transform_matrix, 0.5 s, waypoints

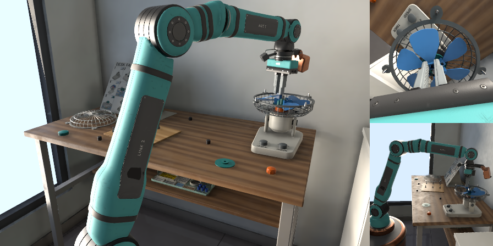R 618 -504 215, -1 1 -100, 76 65 0, 13. Base. Camera -497 -293 441, 94 14 -32, 14 -99 0
matrix: -0.652 0.758 -0.010 0.618 0.758 0.652 0.012 -0.504 0.016 0.000 -1.000 0.215; gripper: 0.013
base: 0.000 0.000 0.000

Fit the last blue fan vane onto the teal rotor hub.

matrix: -0.646 0.763 -0.009 0.618 0.763 0.646 0.011 -0.504 0.014 0.000 -1.000 0.189; gripper: 0.000
